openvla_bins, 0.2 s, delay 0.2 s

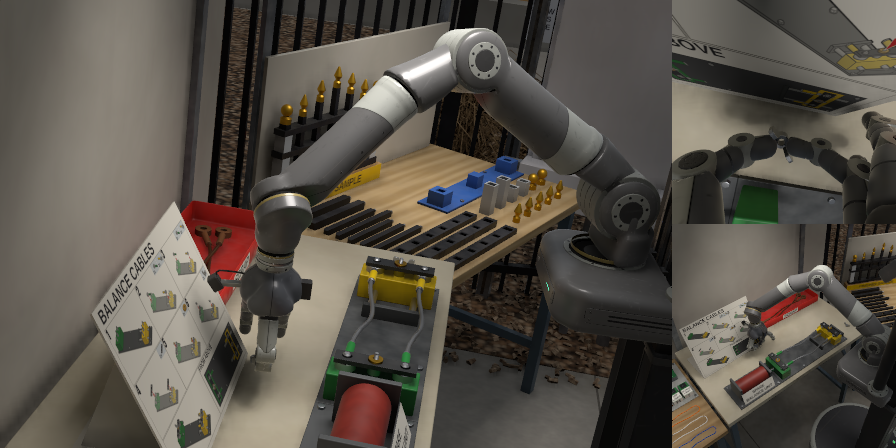R -122 222 1731, -13 90 42, -6 -43 90, 9, tips 0 -20 159, 30 99 174, 0 13 161, -30 98 175. Camera 1751, 13 -92 -38

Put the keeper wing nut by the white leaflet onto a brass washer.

131 119 124 128 126 127 0 128 128 128 128 128 128 128 128 128 128 128 128
